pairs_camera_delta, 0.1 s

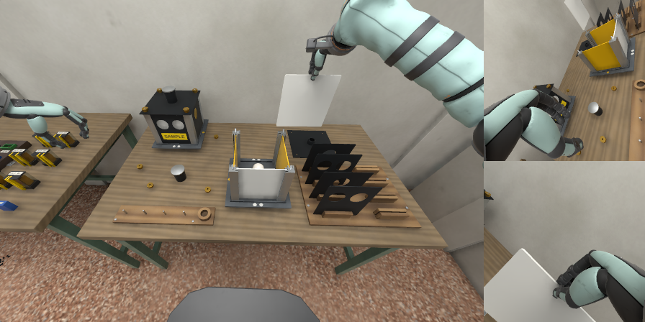R 205 -247 500, 1 52 85, 3 -85 52, 0, tips 12 34 103, 18 42 105, 2 44 104. L -411 -54 421, 0 68 74, -60 59 -54, 34, tips 13 -16 104, 18 -63 106, 3 -62 105. Base. Head 2 42. Camera 1396, 0 -68 -74

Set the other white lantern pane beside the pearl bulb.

R: position x=-53 y=-2 z=+2 rotation rx=+0.5 ry=+0.1 rz=+0.0 thumb thumb_x=+7 thumb_y=+39 thumb_z=-28 index index_x=-3 index_y=-30 index_z=-20 middle middle_x=+3 middle_y=-14 middle_z=-8 | L: position x=+0 y=+0 z=+0 rotation rx=+0.1 ry=+0.1 rz=-0.1 grip=+1 thumb thumb_x=+0 thumb_y=+0 thumb_z=+0 index index_x=+0 index_y=+0 index_z=+0 middle middle_x=+0 middle_y=+0 middle_z=+0 | base forward=+0 left=+0 turn_left=+0.0 | head pan=+0.1 tilt=+0.0
